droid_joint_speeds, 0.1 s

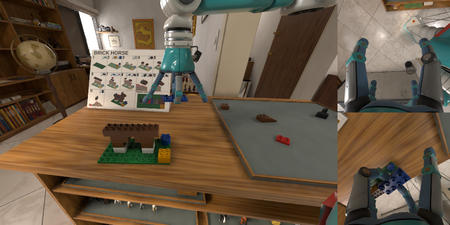R joints 74 67 -72 121 -91 83 102, 392 -246 974, 1 1 -100, -84 54 -1, 26, tips 0 -20 111, 81 0 120, 0 20 110, -81 0 120. L joints 128 88 -79 107 -47 114 -35, 305 326 1307, -1 0 -100, 0 -100 0, 126, tips 0 73 123, 73 0 123, 0 -73 123, -73 0 123. Torso joints 475. Base. Head -35 28. Camera 151 -53 1097, 72 -51 -46, -58 -82 0

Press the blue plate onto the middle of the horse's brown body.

[0.21, -0.76, -0.06, -0.45, -0.02, 0.11, 0.42, 0.91, 0.000, 0.000, 0.000, 0.000, 0.000, 0.000, 0.000, 0.000, 0.000, 0.000, 0.000, 0.000, 0.00, 0.02, 0.00, 0.04, 0.01, -0.01, 0.01, 0.00, 0.000, 0.000, 0.000, 0.000, 0.000, 0.000, 0.000, 0.000, 0.000, 0.000, 0.000, 0.000, 0.007, 0.000, 0.000, 0.00, 0.00, 0.00]
